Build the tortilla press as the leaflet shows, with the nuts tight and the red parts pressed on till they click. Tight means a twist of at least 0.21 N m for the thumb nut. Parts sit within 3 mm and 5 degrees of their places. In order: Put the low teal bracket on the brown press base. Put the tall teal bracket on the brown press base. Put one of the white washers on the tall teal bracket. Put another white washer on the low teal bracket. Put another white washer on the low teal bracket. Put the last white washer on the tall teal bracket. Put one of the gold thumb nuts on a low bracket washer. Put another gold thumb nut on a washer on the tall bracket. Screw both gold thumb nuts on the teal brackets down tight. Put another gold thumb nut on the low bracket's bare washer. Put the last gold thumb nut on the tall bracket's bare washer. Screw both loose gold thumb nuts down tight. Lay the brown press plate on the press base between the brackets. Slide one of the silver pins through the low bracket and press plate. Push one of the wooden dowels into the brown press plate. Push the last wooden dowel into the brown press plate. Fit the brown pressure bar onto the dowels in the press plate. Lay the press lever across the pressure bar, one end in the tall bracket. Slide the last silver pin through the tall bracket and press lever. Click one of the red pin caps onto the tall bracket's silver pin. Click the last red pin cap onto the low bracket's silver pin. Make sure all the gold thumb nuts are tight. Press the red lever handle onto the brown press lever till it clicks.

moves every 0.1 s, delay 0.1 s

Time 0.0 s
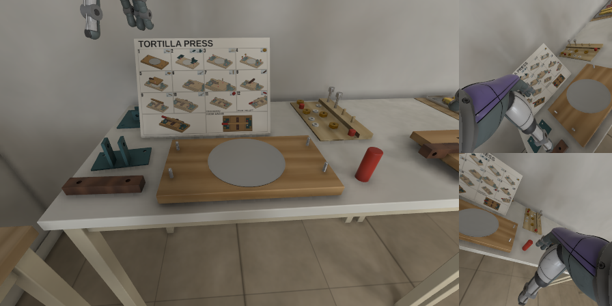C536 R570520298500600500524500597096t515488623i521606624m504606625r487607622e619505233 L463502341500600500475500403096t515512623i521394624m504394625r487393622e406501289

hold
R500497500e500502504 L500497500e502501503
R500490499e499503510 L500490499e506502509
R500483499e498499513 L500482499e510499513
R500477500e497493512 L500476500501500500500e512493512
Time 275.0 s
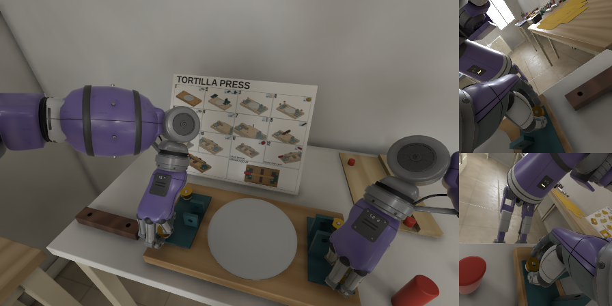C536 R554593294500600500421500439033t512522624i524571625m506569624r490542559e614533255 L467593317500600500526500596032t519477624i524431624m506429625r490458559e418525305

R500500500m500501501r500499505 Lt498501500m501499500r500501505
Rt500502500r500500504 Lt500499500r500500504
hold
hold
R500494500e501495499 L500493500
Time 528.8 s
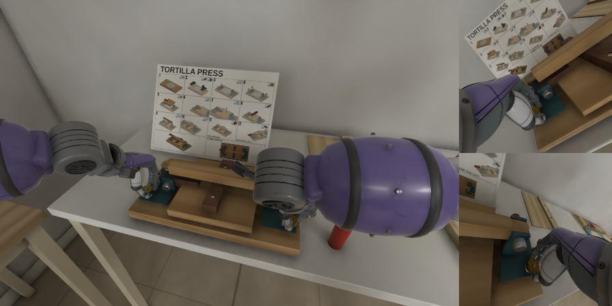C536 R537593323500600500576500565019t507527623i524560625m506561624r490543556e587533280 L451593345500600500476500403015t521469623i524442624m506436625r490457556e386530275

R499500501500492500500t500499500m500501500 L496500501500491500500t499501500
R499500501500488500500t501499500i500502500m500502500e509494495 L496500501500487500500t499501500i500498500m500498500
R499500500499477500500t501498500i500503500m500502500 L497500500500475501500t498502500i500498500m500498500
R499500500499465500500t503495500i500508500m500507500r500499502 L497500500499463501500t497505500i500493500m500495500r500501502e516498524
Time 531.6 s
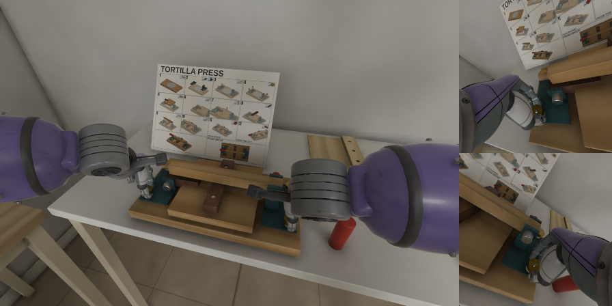C536 R536593324500600500538500593021t511525624i524561625m506561625r490540561e597530273 L449592345500600500524500403019t520472625i524437625m505438625r490459559e392530282

R500499500500515500500t508524493r500501497 L501500501501515500500
R500500500500515500500t509523493i498488495m499489495r500501497 L502500501501515500500t493473490r500499498
R500500500500514500500t511523493 L502500500500515500500
R500500500500515499500 L501500500500515499500t490473490r500499499
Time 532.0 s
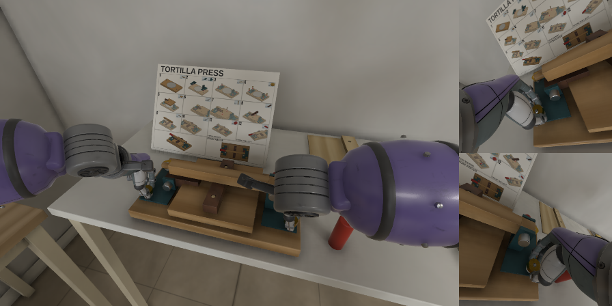C536 R537593324500600500557500582019t508526623i525559625m506561625r490542557e593531277 L449592345500600500503500400019t522471625i524437625m505439625r490458556e389530278

R500499500500515499500t514523493m500488495r500501499 L501500500500515500500
R500499500500515500500e488501507 L500500501500515500500t489474490m501510495
R500499500500514500500t517523493e488495507 L500500501500515500500
R500499500500509500500 L500500501500510500500t485474489i497511496m502511495
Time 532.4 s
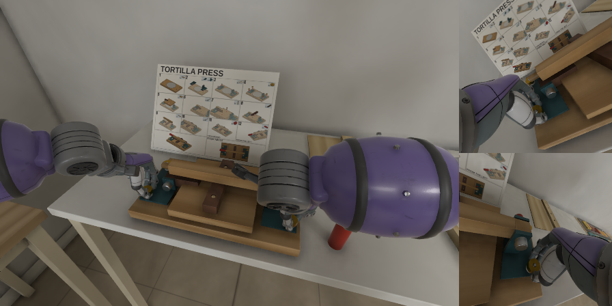C536 R537593324500600500573500568018t506527623i525559624m507561625r490543556e588533280 L450593345500600500482500402017t524470624i525439625m504438625r490457556e387531275

Rt520524493m498487494
hold
Rt521524492i496489496 L498500501t485475490i499509497
Rt515518495i497491497m500491496 Lt495482494i500505498m500509496
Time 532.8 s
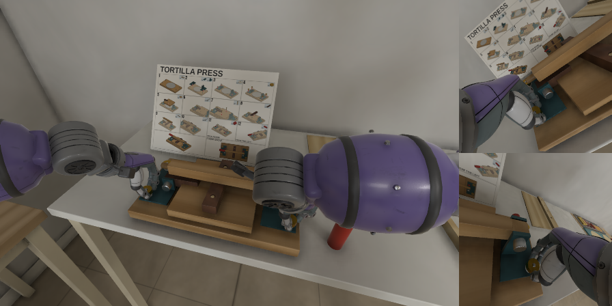C536 R537593323500600500576500565018t508527623i525560625m505560624r490543556e586531281 L450593345500600500476500403016t520470624i523441624m507436625r490457556e386530274

Rt504506499i499496499m501498499 Lt497494499i500502500m500504499
Rt499499500i500499500m501502501 Lt501501500i499499500m499500500
Rt499498500i500500499m501503501 Lt500501500i499498500m500499500
Rt500498500i500501499m500503500 Lt499501500i500498500m500498500
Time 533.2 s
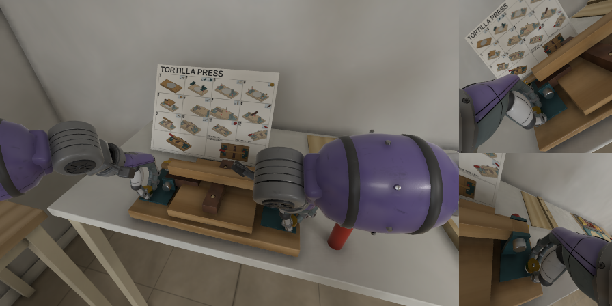C536 R537593324500600500576500564021t505525623i525561625m506562625r490543556e586531281 L450592345500600500475500403020t523472625i523440624m506435625r490457556e386530274

Rt501498500i500502500m500503500 Lt498502500i500497500m500498500
Rt503495500i500508500m500507499r500499502 Lt497505500i500493500m500495500r500501502
Rt507493501i499510501m500509500r500499505 Lt493507500i500489501m500494500r500501505
Rt507496501m500507500r500499505 Lt492506499i500492501r500503506
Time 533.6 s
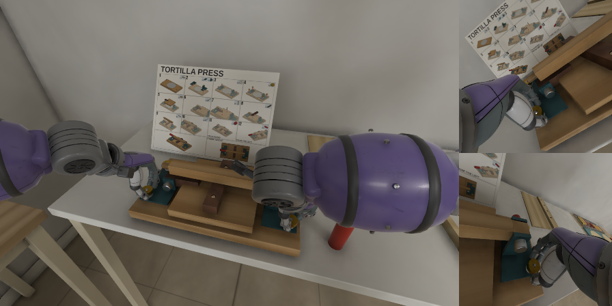C536 R537592324500600500577500564030t507522623i525565625m506567625r490542557e586531281 L450593345500600500475500403028t521476625i523435624m507432625r490457557e387530274

Rt506500501r500499506 Lt495503500r500502506
Rt503503500i499502500r500499505 Lt498500500r500501505
Rr500499504 Lr500500504
Rt501501500r500499503
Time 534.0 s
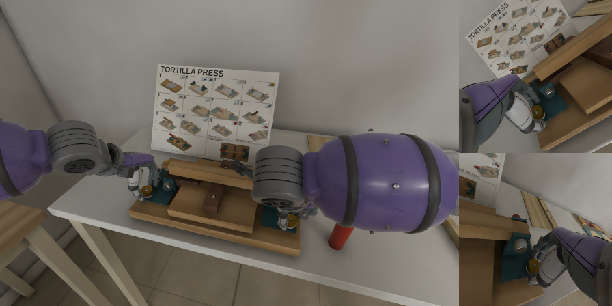C536 R537593324500600500577500564037t514520624i524572625m506573625r490541564e586531281 L450593346500600500476500403037t515480625i523428625m507428625r490460564e386530274

hold
Rr500500501
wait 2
R500493500 L500493500t500505500i501494500m500495500
R500484500e500482500 L500484499t500507500i501492500m500493500
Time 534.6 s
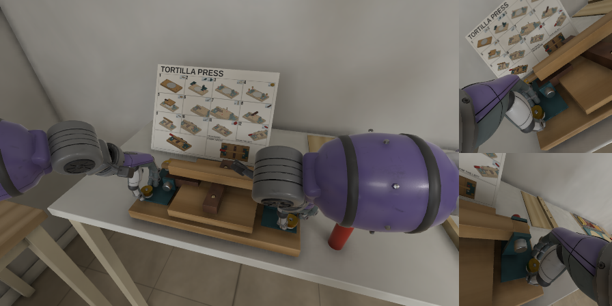C536 R537592324500600500577500564037t515521624i524572625m506573625r490540566e586531281 L450592345500600500476500403036t515479625i523428625m507428625r490460566e386530274

R503474499500499500500e502470498 L502476497
R507466499500497500500e509471493 L506469494501499501500i500497500
R518459498500495500500e519474485 L513462487501498503500
R529452497500493500500e530473476 L520454482500498503500e505487509
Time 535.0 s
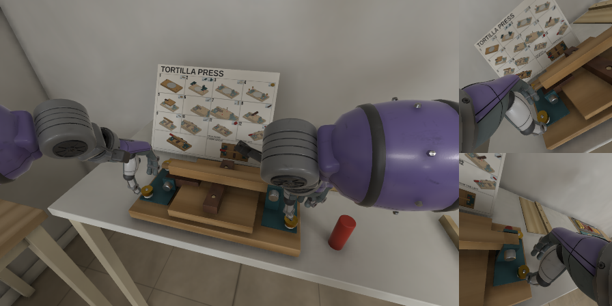C536 R539580323500600500575500567037t515521624i524572625m506573625r490540566e588522279 L452581343499600501477501403050t515486625i524421625m507421626r490460566e386529273

R537452495499491500500e534477468 L526453478500498503500e509484515
R542452495500491500500e536479462 L531452476501498504500e514480520
R544455495500491500500 L534456475500498504500e520477526
R544457495500492500500 L536459476500498504500
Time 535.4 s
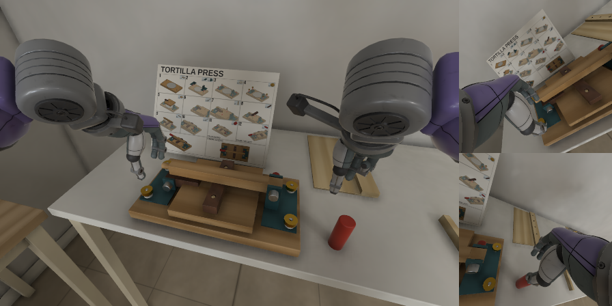C536 R556559322500600500566500576037t515521624i524572625m506573625r490540566e603511266 L463560334494600502480501402050t515486625i524421625m507421626r490460566e390522279

R545457496500492500500 L540462476500498504500
R545458496499492500500 L544466476500498504500
R544458495499492500500 L549470477500498504500e552462531
R542459495500492500500 L553476479500498504500e560461527
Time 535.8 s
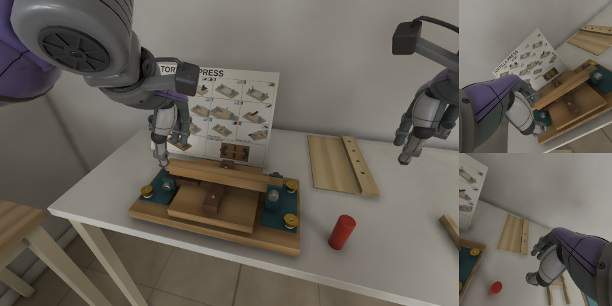C536 R575540320500600500556500583037t515521624i524572625m506573625r490540566e614508249 L481544323488599503483500401050t515486625i524421625m507421626r490460566e404510293

R534467496500494499500 L555484483501497505500e565467523
R524476497500496499500 L556492486501497505500e569476519
R512486499 L558501489500498504500e570477510
L559508492500498504500e569478502
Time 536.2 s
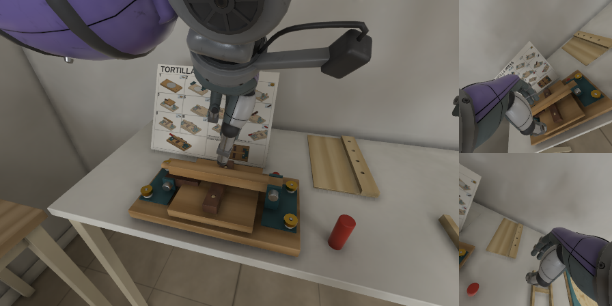C536 R588526318500600500549500587037t515521624i524572625m506573625r490540566e618506239 L508539316480598503488500401050t515486625i524421625m507421626r490460566e440492304

L557516495501497504500e568489500
L555524499501498504500e566503500
L552530502500498504500e561513499
L550534504500498503500
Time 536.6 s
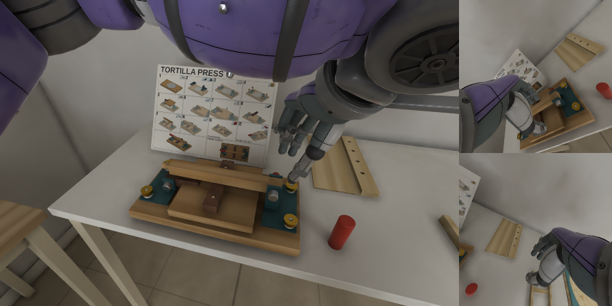C536 R588527318500600500549500587037t515521624i524572625m506573625r490540566e618506240 L529546315473596502491500400050t515486625i524421625m507421626r490460566e463490304

L549537505501499502500e553532499
L546539505501499502500e548543499
L544541504501499503500e547549495
L541540503501499503500e544547490
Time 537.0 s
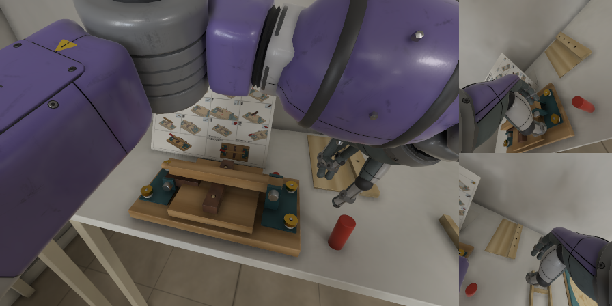C536 R588526318500600500549500587037t515521624i524572625m506573625r490540566e618506240 L550562317469595501495500400050t515486625i524421625m507421626r490460566e487503303

L534532501e535534486
L525524499500500501500e525527487
L514513499
L504506500
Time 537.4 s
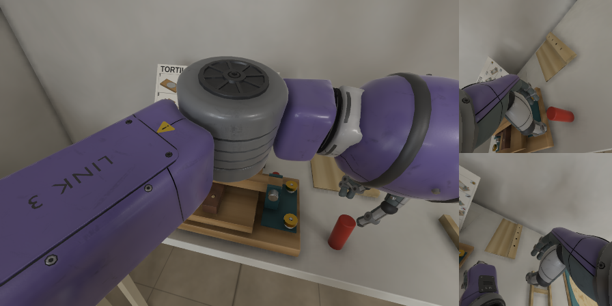C536 R588526318500600500549500587037t515521624i524572625m506573625r490540566e618506240 L563574317465594501496499400050t515486625i524421625m507421626r490460566e503519297

hold
hold
L500500500
hold
L500505500
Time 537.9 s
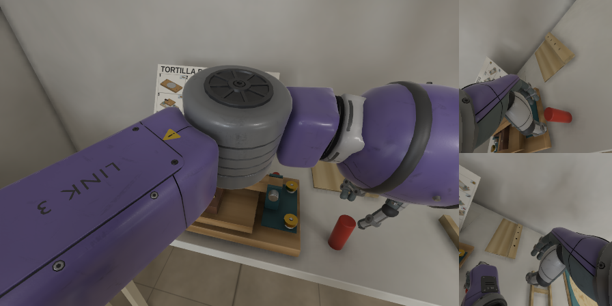C536 R588526318500600500549500587037t515521624i524572625m506573625r490540566e618506240 L563575317466594501495500400050t515486625i524421625m507421626r490460566e504521297

L500513500
L500519499500499500500e500518501
L499519499e501520501
L499517500e499515501
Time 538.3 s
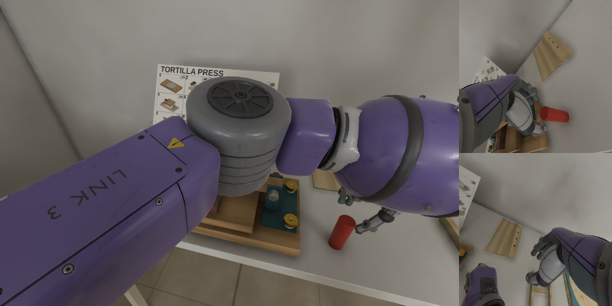C536 R588526318500600500549500587037t515521624i524572625m506573625r490540566e618506240 L563580317466594501496500400050t515486625i524421625m507421626r490460566e504525297

L500515500e500513500
L500513500e500513500
L500509500e499511500
L500506500e499508500
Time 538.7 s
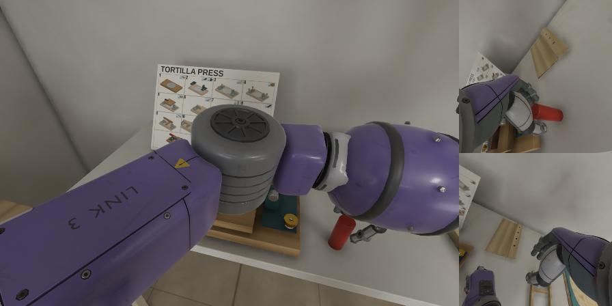C536 R588526318500600500549500587037t515521624i524572625m506573625r490540566e618506239 L563586317466594501496500400050t515486625i524421625m507421626r490460566e504531297

L500502500
L500501500
hold
hold
hold
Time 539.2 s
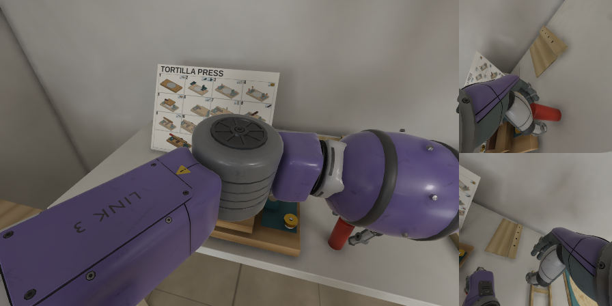C536 R588526318500600500549500587037t515521624i524572625m506573625r490540566e618506240 L563588317466594501496500400050t515486625i524421625m507421626r490460566e504533297

Lt500496500i500503500m500503500
Lt500494500i500505500m500505500
Lt500494500i500505500m500505500
Lt500495500i500505500m500505500
Lt500495500i500505500m500506500
Lt500496500i500505500m500505500
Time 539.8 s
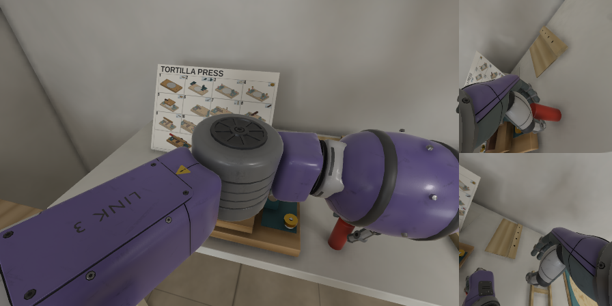C536 R588526318500600500549500587037t515521624i524572625m506573625r490540566e618506240 L563588317466594501496500400039t515480625i524426626m507427626r490460566e504533297

Lt500495500i500506500m500506500
Lt500495500i500506500m500506500
Lt500495500i500506500m500503500
Lt500498499i500501499
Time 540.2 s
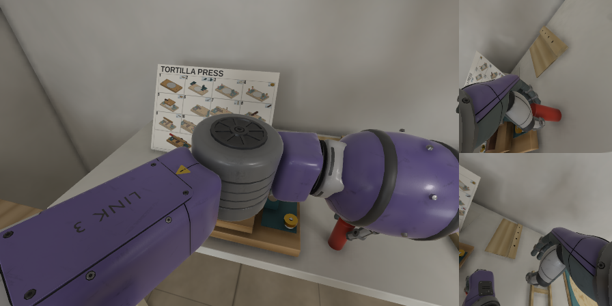C536 R588526318500600500549500587037t515521624i524572625m506573625r490540566e618506240 L563588317466594501496500400028t515476625i524433626m507433626r490460566e504533297

Lt500491498i499503499m499504498r500500499
Lt501485496i499506498m499507497r500500497
Lt501480495i499509498m499509496
Lr500500497
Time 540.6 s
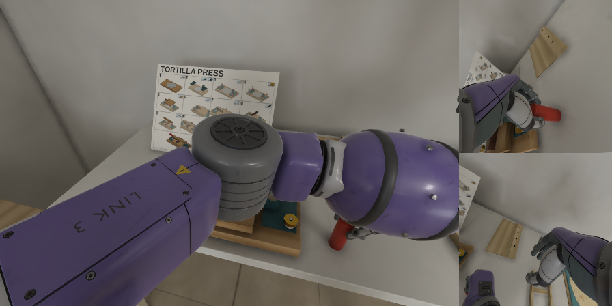C536 R588526318500600500549500587037t515521624i524572625m506573625r490540566e618506240 L563588317466594501496500400026t515474624i524434625m506434625r490460564e504533297

Lt501482495m500509497r500500497
hold
Lr500500497
hold
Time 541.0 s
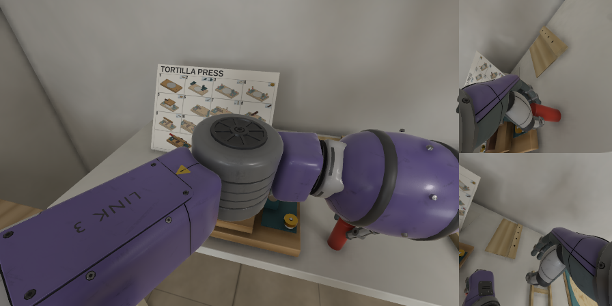C536 R588526318500600500549500587037t515521624i524572625m506573625r490540566e618506240 L563588317466594501496500400025t515474624i524434625m506434625r490460561e504533297

Rt500497501i499505501m500496498 Lr500499497
Rt500487502i497516502m499483487
Rt500476501i495525501m499472467
Rt501472498i495526498m500477458 Lr500499498
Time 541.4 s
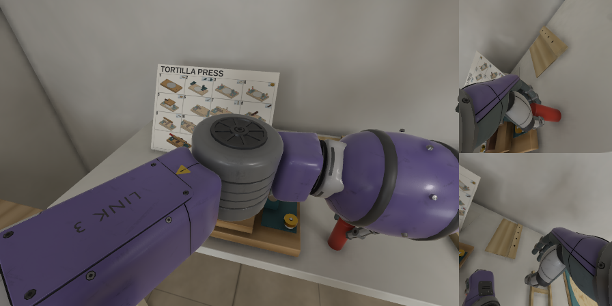C536 R588526318500600500549500587044t514513626i522583627m505561617r490540566e618506240 L563588317466594501496500400025t515474624i524434625m506434626r490459558e504533297

Rt501479497i494517496m501489465
Ri496508497m501497485
Rt500496499m501499494
Rm500500497
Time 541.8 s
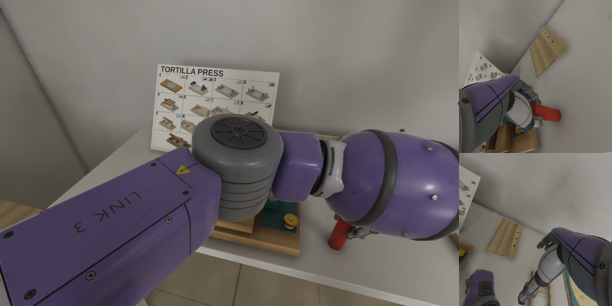C536 R588526318500600500549500587069t515488623i516602625m506543578r490540566e618506240 L563588317466594501496500400025t515474624i524434625m506434626r490458556e504533297

Rt500502501i500497501 L500499500500500499500
Rt500505501i500495500 L499492500
L497483502498499497500
Rt500507501i500497500 L488473505495498490500
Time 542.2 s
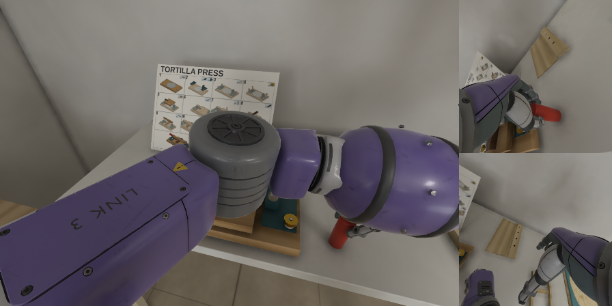C536 R588526318500600500549500587065t515490624i515598626m506543575r490540566e618506240 L563586317467594501496500400025t515474624i524434625m506434626r490458556e503532298

R499501501500500501500i500495500 L477464509491497482500e453482530
R491509504502499503500i500494500 L462461515489496477500e430485535
R484519506504498506500 L451462519488495475500e417496531
R476529509505497510500t500501499i500495500 L444468522487495476500e409507522
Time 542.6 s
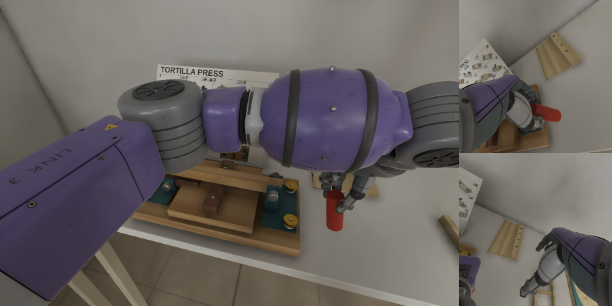C536 R586529319497600502548500588055t515497625i515592625m506543575r490540566e618507240 L552571321495599487499487401025t515474624i524434625m506434626r490458556e484526309

R470535511507495514500t500503499i500494500 L441472523488496477500e410511510
R467541513508494517500t500504500 L439478523489496477500e412516499
R465542514509494519500t500505500i500495500 L437481523489496478500e414517488
R465543514509494520500t500506500i500495500 L438487523490496479500e422517479
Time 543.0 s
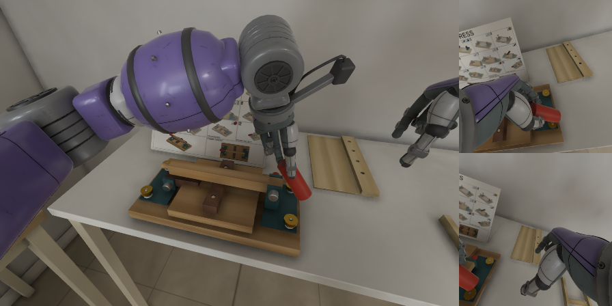C536 R572545325475596511541500591049t515500624i516586625m506543575r490540566e620515239 L528559330530591472498471404025t515474624i524434625m506434626r490458556e445531314

R465544514509494521500i500495500 L438489524491496479500e428515471
R465545514508494521500t500505500i500495500 L437492524491496480500i498509497r500499500
R464545514508494520500t499505500i499495500 L436495524491497480500
R466543514507495519500t499505500i499495500 L438499523492497481500
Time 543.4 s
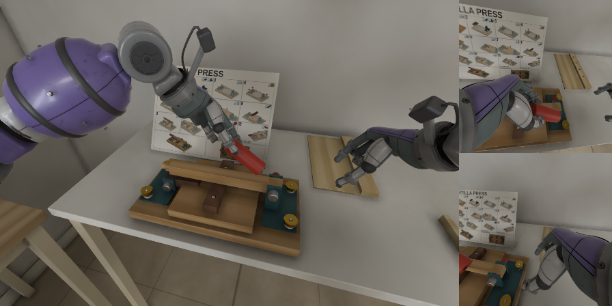C536 R555564331446582518533501595040t515506624i516579625m506543575r490540566e622527240 L501554340558573463493460409025t515474624i524434625m506434626r490457556e413538302

R468541513506495518500t500504500i500495500e493529512 L438501524492496482500
R473534511505496514500t500504500i500495500 L437504524492496482500
R480524508503497509500t500504500i500495500 L439508523493497483500
R490514504t500505500i500495500 L440512523494498484500
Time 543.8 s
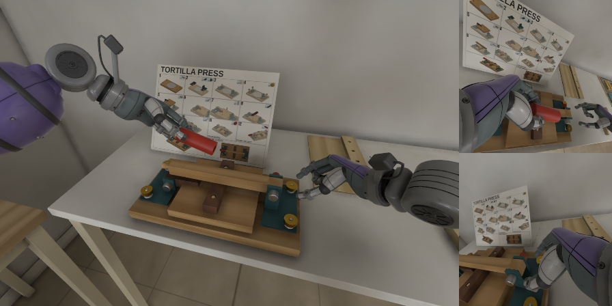C536 R542579336428566519526500597032t515512624i515574625m506543575r490540566e619539245 L474554350578549460485452413025t515474624i524434625m506434626r490457556e397541287

Rt500505500i500495500 L442516522495498485500e496506494
R500501501t500505500i500495500 L444522521496498490500e502506501
Rt500505500i500495500 L448529519498499495500
Rt500505500i500495500 L457540517
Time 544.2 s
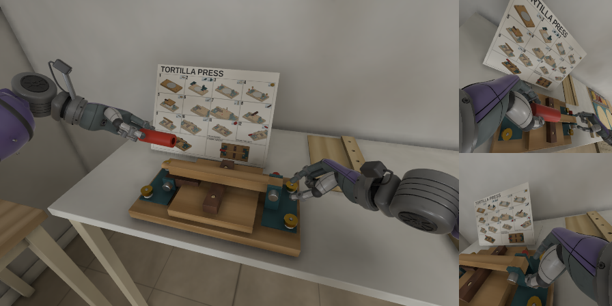C536 R540581337426565519525500597023t515517624i515568626m506543575r490540566e618542246 L449562360586531460478450416025t515474624i524434625m506434626r490457556e394544283

Rt500505500i500495500 L469546512
Rt500505500i500495500 L482544507
Rt500505500i500494500 L493536503
Rt500505500i500494500 L499521501
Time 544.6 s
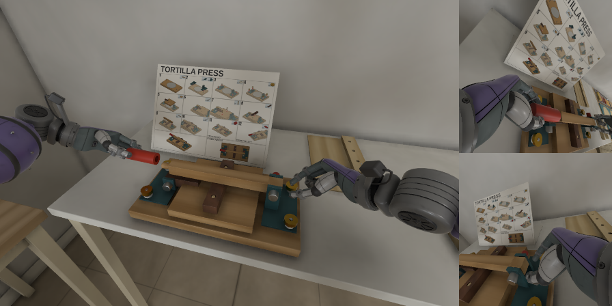C536 R540581337426565519525500597015t515523624i516562626m506543575r490540566e617542246 L437580364587529460478450416025t515474624i524434625m506434626r490457556e401550289

Rt500505500i501494500
Rt500505500i501494500
Rt500505500i501494500
Rt500505500i501494500
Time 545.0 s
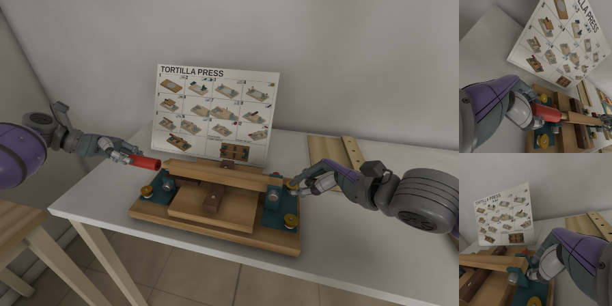C536 R540581337426565519525500597005t515529624i516555626m506543575r490540566e617542246 L437583364586530460478450416025t515474624i524434625m506434626r490457556e403552290

Rt500505500i500496499
Rt500505500
R497501500t500505500 L502499499
R493504501500500501500t500505500 L504497499499499499500
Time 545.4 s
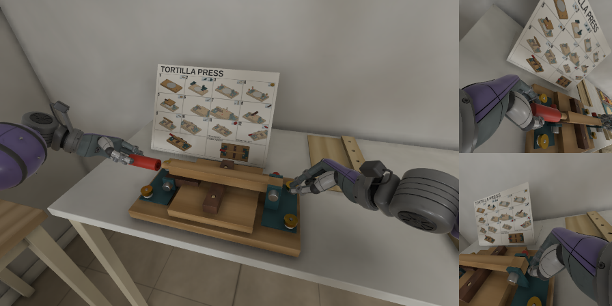C536 R540581337426565519525500597000t515535625i517551625m506543575r490540566e617542246 L437583364586530459478450416025t515474624i524434625m506434626r490457556e403552290

R491505502t500505500 L505497499
R493503502t500506500 L505499500
R495501502t500503499i500499500 L504502499
R496500501t500508497i501492497m500500498r500500499 L505503499
